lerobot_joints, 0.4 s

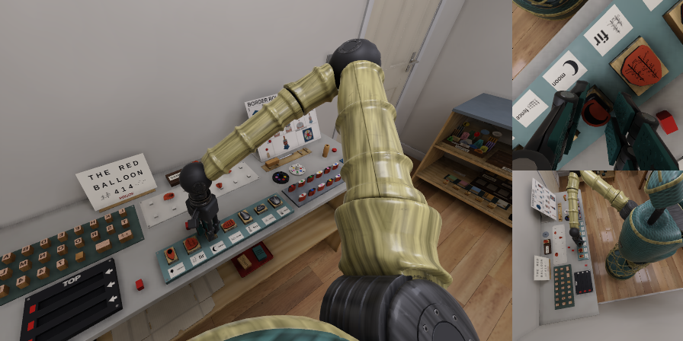R joints 120 48 42 130 91 59 -42, 555 -212 55, 0 0 -100, 91 41 0, 31. Torso joints 630. Base. Head -40 40. Camera 115 -55 684, 59 -49 -64, -64 -77 0
{"j1.pos": 120.5, "j2.pos": 48.3, "j3.pos": 41.6, "j4.pos": 129.6, "j5.pos": 90.9, "j6.pos": 58.7, "j7.pos": -41.6, "grip.pos": 27, "t1.pos": 629.7, "forward.pos": 0.0, "left.pos": 0.0, "turn_left.pos": 0.0, "pan.pos": -39.9, "tilt.pos": 40.1}

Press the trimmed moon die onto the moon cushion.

{"j1.pos": 119.3, "j2.pos": 47.6, "j3.pos": 41.0, "j4.pos": 129.5, "j5.pos": 89.0, "j6.pos": 57.8, "j7.pos": -40.5, "grip.pos": 26, "t1.pos": 629.7, "forward.pos": 0.0, "left.pos": 0.0, "turn_left.pos": 0.0, "pan.pos": -39.9, "tilt.pos": 40.1}
